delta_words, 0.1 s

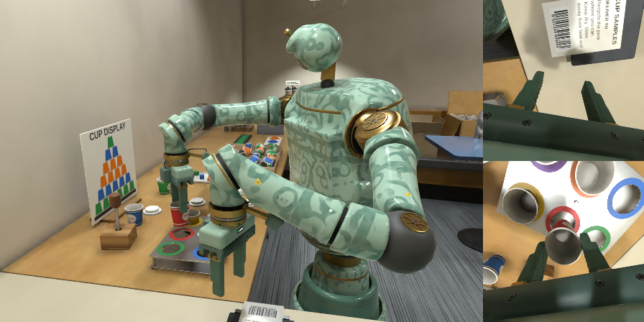R -177 387 900, 0 100 -1, 52 -1 -85, 48. L -25 386 552, -1 100 0, -53 0 -85, 57. Base. Camera 518, 0 28 96, 100 1 0

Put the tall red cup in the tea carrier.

R right 1 down 35 away 2 tipaway 0 close 2 L right 0 B500500500
